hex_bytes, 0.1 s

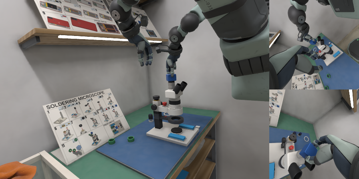R 177 80 770, -1 100 1, 1 -1 100, 37, tips 13 15 104, 20 64 105, 6 65 106, -8 36 47. L 41 6 594, 0 100 0, -59 0 -81, 30, tips 12 -18 105, 20 -60 105, 5 -61 105, -9 -34 55. Base. Camera 420, -2 18 98, 99 11 0

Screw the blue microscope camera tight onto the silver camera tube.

8008008007FA7FF7F0B8C7FE7C58198098167FF7FC823806800800800800800800800800800A0C800800800800800800800800800800800800800800800
